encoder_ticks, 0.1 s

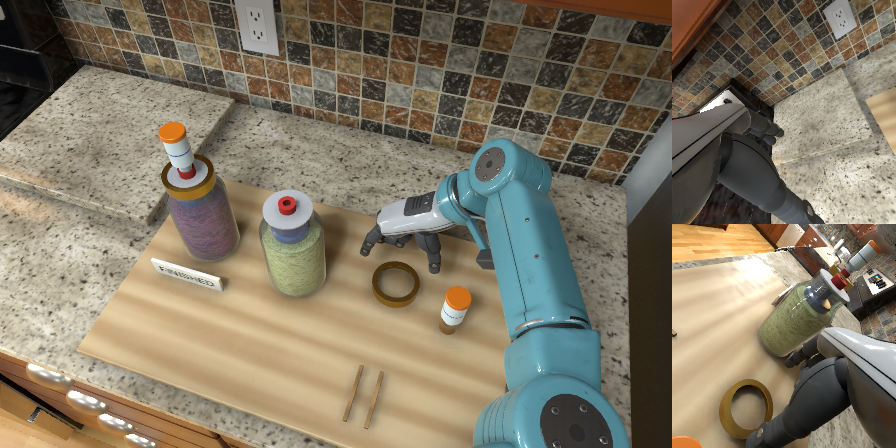R joints 76 67 -62 66 115 -83 -73, 496 -451 97, 0 1 -100, 37 93 1, 61, tips 15 -5 125, 15 99 126, 6 43 74. L joints 124 26 -89 89 82 -87 62, 550 101 325, 0 0 -100, -100 0 0, 96, tips 15 12 123, 21 -106 124, 4 -106 125. Torso joints 325. Camera 111 -337 702, 60 -4 -80, -8 -100 -1
2913,2813,1338,2796,3357,1100,1219,61,15,-5,125,15,99,126,6,43,74,3459,2348,1040,3055,2977,1057,2757,96,15,12,123,21,-106,124,4,-106,125,325

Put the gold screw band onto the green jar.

2908,2802,1336,2780,3352,1092,1195,61,15,-5,125,15,98,126,6,43,74,3459,2348,1040,3055,2977,1057,2757,96,15,12,123,21,-106,124,4,-106,125,325
